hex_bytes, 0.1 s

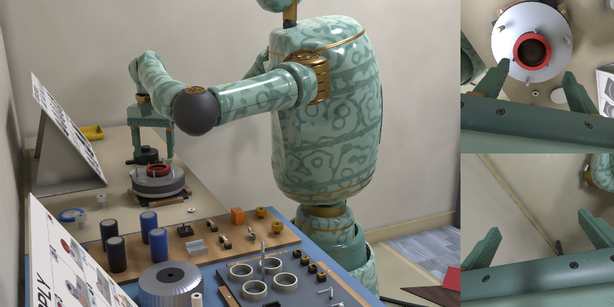R 232 576 1899, 2 100 1, 0 1 -100, 110. L -205 398 1194, -1 100 0, -98 -1 21, 76. Base. Camera 1328, -1 32 95, 100 3 0

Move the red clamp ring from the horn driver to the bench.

80080080080080080000081D7E78037FB7F47D4504800800800
